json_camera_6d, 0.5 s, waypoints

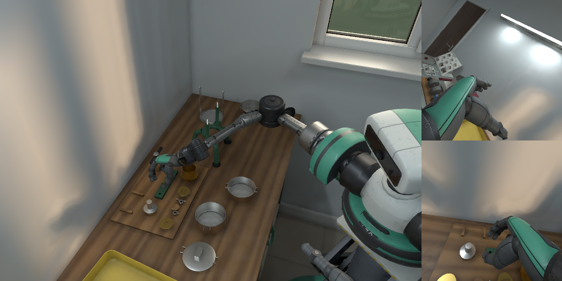R -186 147 1287, -30 85 44, -77 -49 41, 35, tips 15 21 124, 24 71 125, 6 71 125, -9 40 66, -21 39 59. L 127 207 575, -73 -41 55, 68 -35 65, 96, tips 15 12 123, 21 -106 124, 4 -106 125, -13 -107 122, -28 -104 102. Base. Camera 1068, 0 -76 -64
{"right": {"position": [-0.186, 0.147, 1.287], "rotation": [-0.563, 0.209, -0.799, -0.769, -0.487, 0.414], "gripper": 0.035, "thumb": [0.015, 0.021, 0.124], "index": [0.024, 0.071, 0.125], "middle": [0.006, 0.071, 0.125], "ring": [-0.009, 0.040, 0.066], "little": [-0.021, 0.039, 0.059]}, "left": {"position": [0.127, 0.207, 0.575], "rotation": [0.072, -0.843, -0.532, 0.677, -0.351, 0.648], "gripper": 0.096, "thumb": [0.015, 0.012, 0.123], "index": [0.021, -0.106, 0.124], "middle": [0.004, -0.106, 0.125], "ring": [-0.013, -0.107, 0.122], "little": [-0.028, -0.104, 0.102]}, "base": [0.000, 0.000, 0.000]}

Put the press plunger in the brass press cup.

{"right": {"position": [-0.215, 0.191, 1.270], "rotation": [-0.681, 0.021, -0.732, -0.641, -0.498, 0.583], "gripper": 0.036, "thumb": [0.015, 0.022, 0.125], "index": [0.024, 0.071, 0.126], "middle": [0.006, 0.072, 0.125], "ring": [-0.009, 0.040, 0.066], "little": [-0.021, 0.039, 0.059]}, "left": {"position": [0.126, 0.207, 0.575], "rotation": [0.073, -0.843, -0.533, 0.677, -0.350, 0.647], "gripper": 0.096, "thumb": [0.015, 0.012, 0.123], "index": [0.021, -0.106, 0.124], "middle": [0.004, -0.106, 0.125], "ring": [-0.013, -0.107, 0.122], "little": [-0.028, -0.104, 0.102]}, "base": [0.000, 0.000, 0.000]}
